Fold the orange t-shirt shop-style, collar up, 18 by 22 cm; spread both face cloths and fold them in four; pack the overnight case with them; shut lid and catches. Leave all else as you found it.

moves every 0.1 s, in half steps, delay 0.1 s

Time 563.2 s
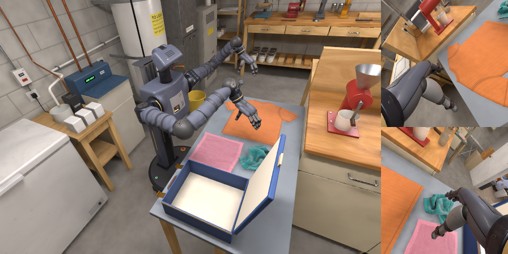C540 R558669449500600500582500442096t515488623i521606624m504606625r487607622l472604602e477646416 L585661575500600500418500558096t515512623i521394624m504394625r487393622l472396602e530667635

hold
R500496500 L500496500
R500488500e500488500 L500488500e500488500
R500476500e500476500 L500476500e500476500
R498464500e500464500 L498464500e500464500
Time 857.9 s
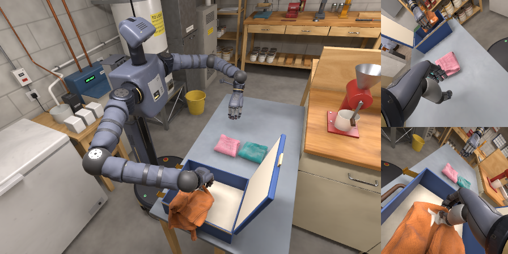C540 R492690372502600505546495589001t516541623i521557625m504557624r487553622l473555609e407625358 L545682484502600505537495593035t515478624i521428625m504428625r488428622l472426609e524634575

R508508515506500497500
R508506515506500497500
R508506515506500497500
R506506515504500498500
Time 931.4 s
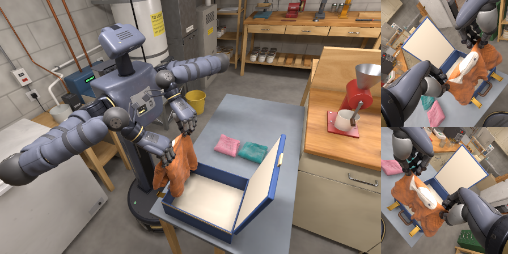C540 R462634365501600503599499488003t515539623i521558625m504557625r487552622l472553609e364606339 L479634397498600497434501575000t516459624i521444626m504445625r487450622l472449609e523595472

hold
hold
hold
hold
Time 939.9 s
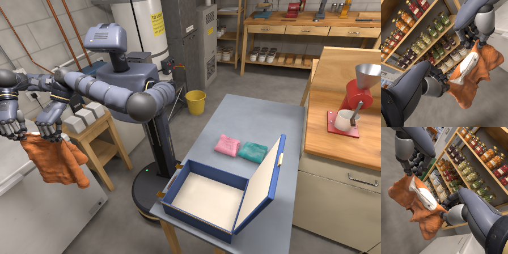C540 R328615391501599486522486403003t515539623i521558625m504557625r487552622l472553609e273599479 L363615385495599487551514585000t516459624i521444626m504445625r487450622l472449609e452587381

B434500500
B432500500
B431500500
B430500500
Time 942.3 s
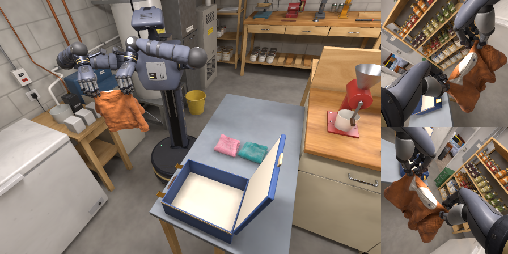C540 R376615457504599486540486410003t515539623i521558625m504557625r487552622l472553609e305599533 L412615459497599486534514593000t516459624i521444626m504445625r487450622l472449609e500587471

B500500570
R502500500 B500500574
B500500577
B500500580
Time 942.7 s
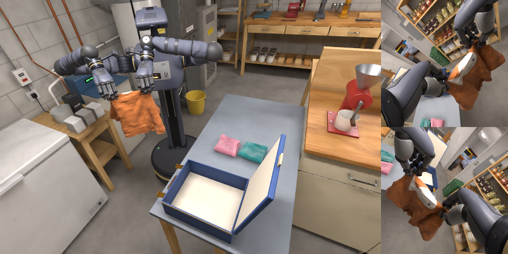C540 R402615447507599487558486420003t515539623i521558625m504557625r487552622l472553609e316599506 L437615456500599486514514598000t516459624i521444626m504445625r487450622l472449609e520587486

L502498502 B500500582
B500500584
B500500585
B500500585
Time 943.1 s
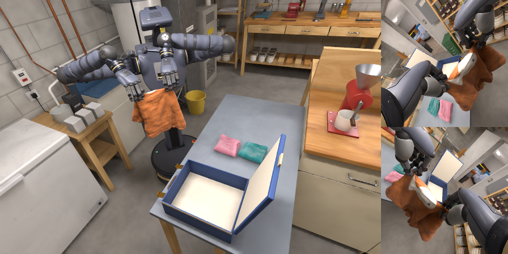C540 R433615442510599489576486436003t516539623i521558625m504557625r487552622l472553609e336599478 L465615459503599486490514598000t516459624i521444626m504445625r487450622l472449609e538587509

B500500585
B500500584
B500500582
B500500578
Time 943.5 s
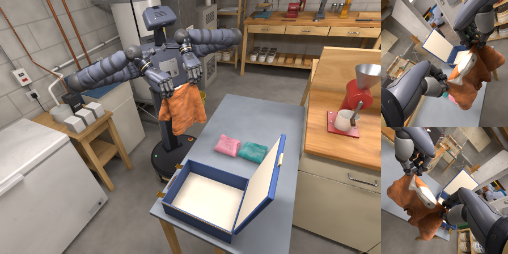C540 R466615445512599492589486458003t516539623i521558625m504556625r487552622l472553609e363599456 L493615469507599488465514593000t516459624i521444626m504445625r487450622l472449609e551587536

B500500575
B500500571
B500500567
B500500562
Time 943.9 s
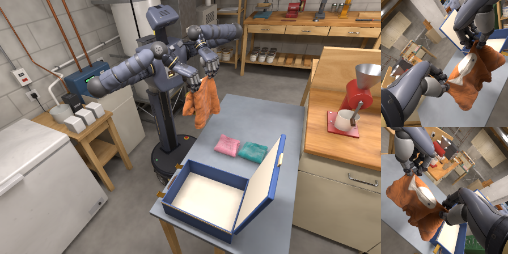C540 R494615454513599495597486479003t516539623i521558625m504556625r487552622l472553609e391599442 L514615484509599489445514583000t516459624i521444626m504445625r487450622l472449609e556587562

B500500556
B500500550
B500500544
L498500498 B500500538
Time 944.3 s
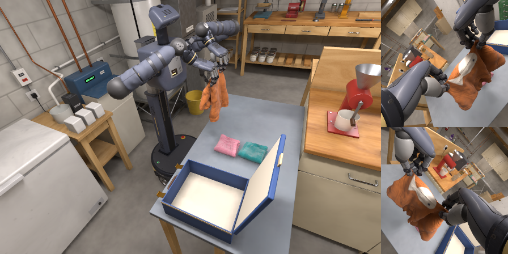C540 R513615466514599497599486496003t517539623i521558625m504556625r487552622l472553609e414599435 L528615499511599491432514572000t516459624i521444626m504445625r487450622l472449609e556587583

R498498498 B500500530
B500500523
R498500498 B500500515
R496500498 L498498498 B500500508
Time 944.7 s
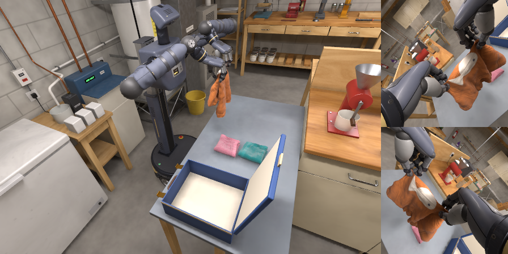C540 R523615473514599499599486505003t517539623i521558625m504556625r487552622l472553609e427599434 L535615508512599492425514565000t516459624i521444626m504445625r487450622l472449609e555587594

hold
hold
L498500500
hold
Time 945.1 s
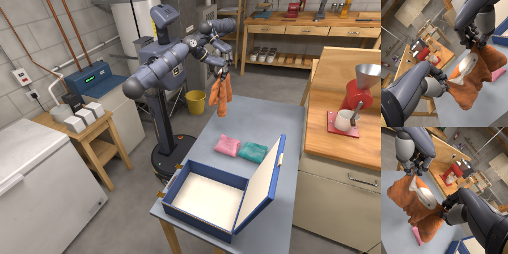C540 R524615474514599499599486507003t517539623i521558625m504556625r487552622l472553609e429599434 L536615509512599492424514564000t516459624i521444626m504445625r487450622l472449609e554587595

hold
hold
hold
hold
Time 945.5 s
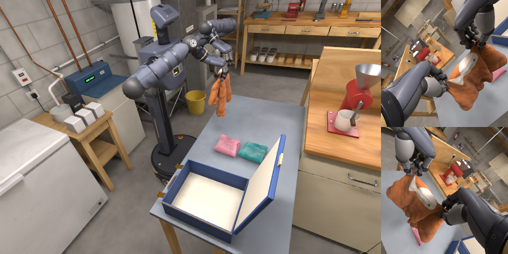C540 R524615474514599499599486507003t517539623i521558625m504556625r487552622l472553609e429599434 L535615509512599492425514564000t516459624i521444626m504445625r487450622l472449609e554587595

hold
hold
hold
hold
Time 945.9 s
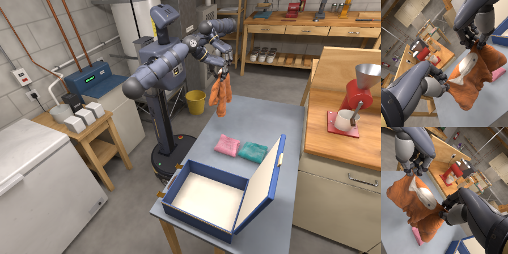C540 R524615474514599499599486506003t517539623i521558625m504556625r487552622l472553609e429599434 L535615509512599492425514564000t516459624i521444626m504445625r487450622l472449609e554587595

hold
hold
hold
hold
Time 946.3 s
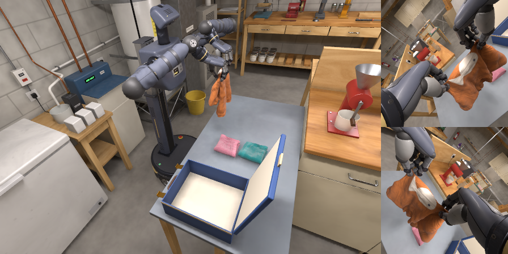C540 R524615474514599499599486506003t517539623i521558625m504556625r487552622l472553609e429599434 L535615509512599492425514564000t516459624i521444626m504445625r487450622l472449609e554587595

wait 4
R500510516500502502500 L504510516500502502500
R502518532502506504500 L510518531502506504500
R505522542503508506500 L513522539503508506500
R505522544503506508500 L513522539503508508500
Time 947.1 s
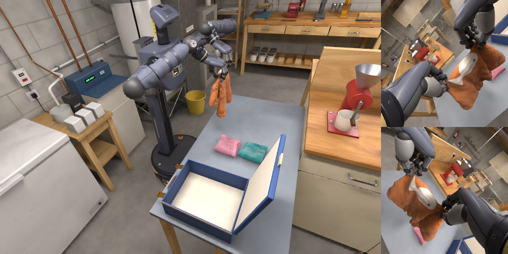C540 R524617477513599499599487504003t517539623i521558625m504556625r487552622l472553609e430599434 L536617511511599493426513566000t516459624i521444626m504445625r487450622l472449609e556589599

R503524540503506508500 L512524537503506506500
R502524536503506506500 L512522535503506506500
R502524536503508506500 L510522535503508506500
R501522540503508506500 L510522537503508506500
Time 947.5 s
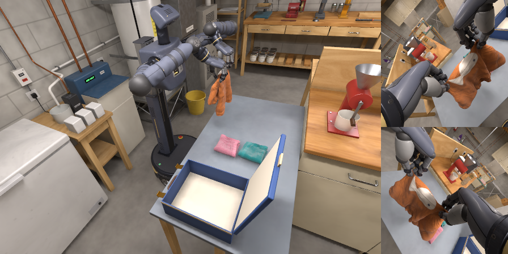C540 R525622486508600501600492499003t517539623i521558625m504556625r487552622l472553609e437597435 L539622519506600494429508570000t516459624i521444626m504445625r487450622l472449609e559594608

R503522540501506506500 L512524537503506506500
R503522540501506506500 L512522537503506506500
R502524536503506506500e531488510 L508524535503508506500
R500526534503506506500e529488511 L506524532503508506500
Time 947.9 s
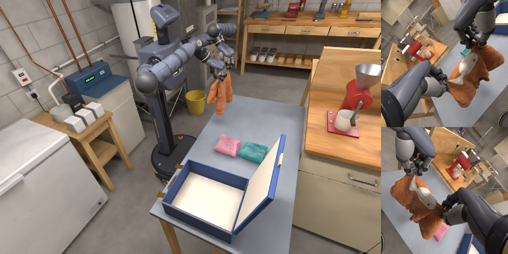C540 R525627495504600502600496494003t517539624i521558625m504556625r487552622l472553609e444595436 L541627527501600496432504573000t516459624i521444626m504445625r487450622l472449609e560599617

R497526530502504504500e525494509 L503526530503504506500
R497526529502502504500 L501526528
R495528525502500504500 L497528527502500504500
R495530523502500504500 L495528525502500504500
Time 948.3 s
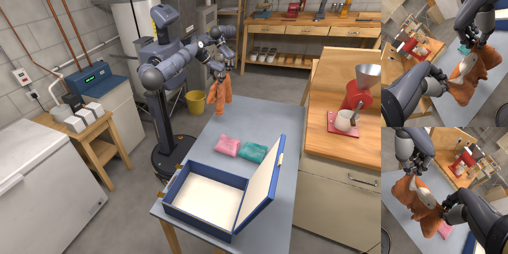C540 R525633501501600503600500491003t517539624i521558625m504556625r487552622l472553609e450593438 L541633534498600497435500576000t516459624i521444626m504445625r487450622l472449609e561604625

R495530523502500504500 L495530525502500504500
R495528523 L495530525e497514529
R493530525500500504500 L495530525500500504500e495512531
R493530523502500504500 L495530525502500504500
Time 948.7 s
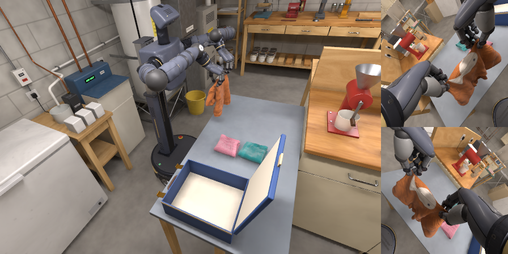C540 R523640507498600505600503491003t517539624i521558625m504556625r487552622l472553609e455595440 L540640540495600499435498576000t516459624i521444626m504445625r487450622l472449609e560608632

R496528519502500504500 L498528520502500504500
R502528514 L502528514
R507526507 L507528507500500502500
R510526501 L512524503
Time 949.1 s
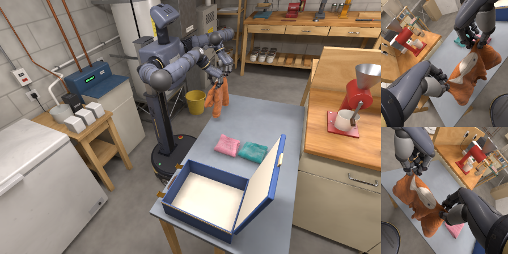C540 R523645511496600506599505491003t517539624i521558625m504556625r487552622l472553609e458597440 L540646543493600500435496576000t516459624i521444626m504445625r487450622l472449609e559611636

R515524494 L516522496
R519522490 L519522490
R521520488 L521522488
R523520487 L523520489
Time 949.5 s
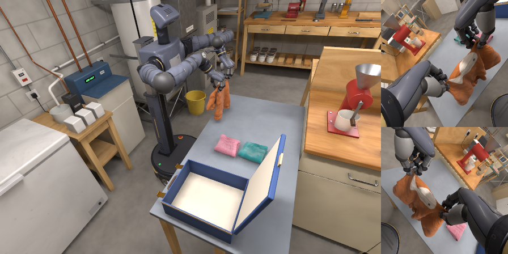C540 R526651510496600506599505491003t517539624i521558625m504556625r487552622l472553609e460600440 L543651543492600500435495576000t516459624i521444626m504445625r487450622l472449609e559615637

R523518487 L523518489
R523516487e504506502 L523516489500500498500
R523514487500500498500e504502504 L523514487
R525512487 L525512487498500498500
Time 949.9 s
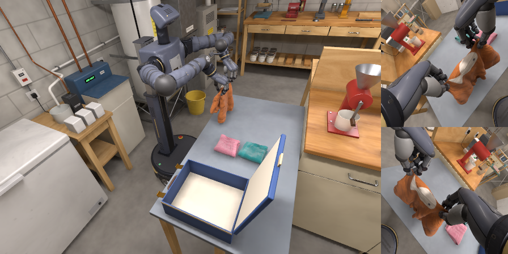C540 R532655507496600506599505491003t517539624i521558625m504556625r487552622l472553609e462602440 L548655540493600500435495576000t516459624i521444626m504445625r487450622l472449609e560618636

R524514485498500498500 L525512487498500498500
R525514487498500496500 L527514487500500496500
R525514487 L527514487
R525514487500500498500 L525516487498500498500
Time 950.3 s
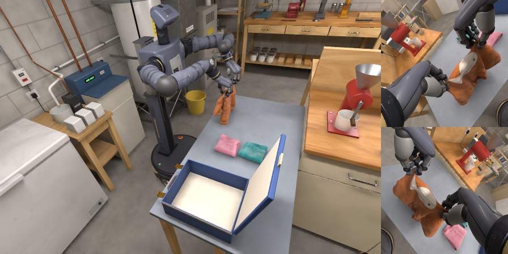C540 R537658505497600505600503491003t517539624i521558625m504556625r487552622l472553609e463604441 L553658537494600499435497576000t516459624i521444626m504445625r487450622l472449609e560619635

R524516485500500498500 L525518487498500498500e500506500
R523518487 L525518489e502502496
R515512492498500498500 L515510494
hold
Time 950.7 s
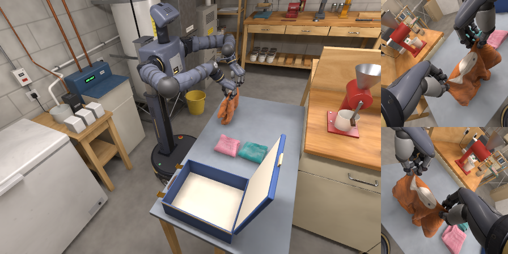C540 R542661502499600505600502491003t517539624i521558625m504556625r487552622l472553609e464606441 L559661534495600498435498576000t516459624i521444626m504445625r487450622l472449609e560620634

hold
hold
hold
R511510493 L511510495500500498500
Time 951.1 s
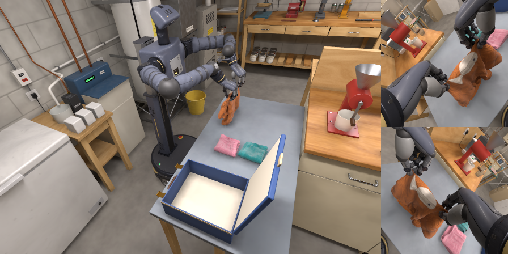C540 R543662502499600504600501491003t517539624i521558625m504556625r487552622l472553609e465607441 L559662534495600498435498576000t516459624i521444626m504445625r487450622l472449609e560621634

R523520487500500498500 L523518487
R526524485 L526522485498500498500
R526522485 L527522487
R525520487500500498500 L527522489
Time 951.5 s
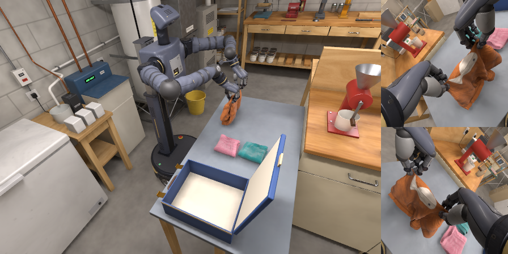C540 R547665499500600504600501491003t517539624i521558625m504556625r487552622l472553609e466609441 L563665532496600498435499576000t516459624i521444626m504445625r487450622l472449609e560622632

R525520487e511506505 L527522487500500498500
R526522485498500498500 L527522487500500496500
R526522485 L526522485
R527524487500500498500 L527524487
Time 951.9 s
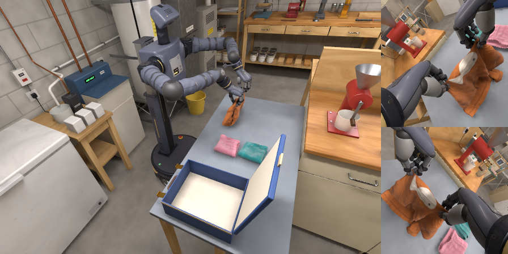C540 R552670497501600503600500491003t517539624i521558625m504556625r487552622l472553609e468611442 L569670529498600497435501576000t516459624i521444626m504445625r487450622l472449609e561625630

R528524485 L529522487
R528524485 L529524487
R526524485 L528524485
R528524485 L528526485
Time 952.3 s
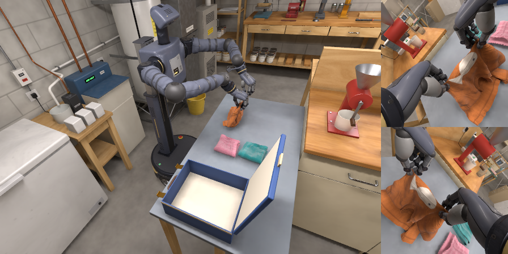C540 R558675494501600503600499491003t517539624i521558625m504556625r487552622l472553609e471615444 L575675526498600497435501576000t516459624i521444626m504445625r487450622l472449609e561627627

R528524483 L528524485
R528526485 L529524487
R528526485 L529524487
R526524485e515506510 L527526487
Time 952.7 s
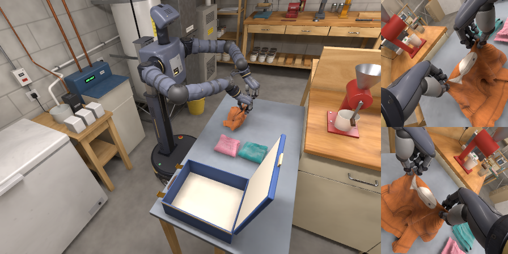C540 R565681490501600503600499491003t517539624i521558625m504556625r487552622l472553609e475619446 L582681523498600498435501576000t516459624i521444626m504445625r487450622l472449609e561631623

R524524485 L527524487e500506486
R525524487 L525524487e500504484
R523526487500500502500 L523524487500500502500
R521524488502500504500 L521526490500500504500
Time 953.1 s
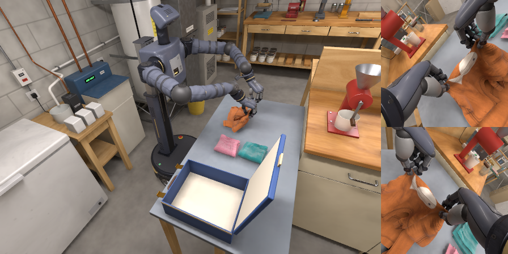C540 R570686487501600503600499491003t517539624i521558625m504556625r487552622l472553609e477620448 L587686520498600497435501576000t516459624i521444626m504445625r487450622l472449609e561632620

R521526488 L521526490500500504500
R521526490502500502500 L521524490502500502500
R521524490500500504500 L521524490502500502500
R521524490500500504500 L521524490502500504500
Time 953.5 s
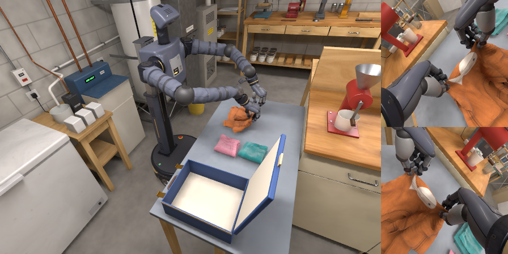C540 R575692485499600505600502491003t517539624i521558625m504556625r487552622l472553609e480623451 L592692518495600498435498576000t516459624i521444626m504445625r487450622l472449609e561634615

R521524490502500502500 L521524490
R519524488502502502500 L519524490500500502500
R517524490502500504500 L517524492500498504500
R515522492 L515522492502500504500
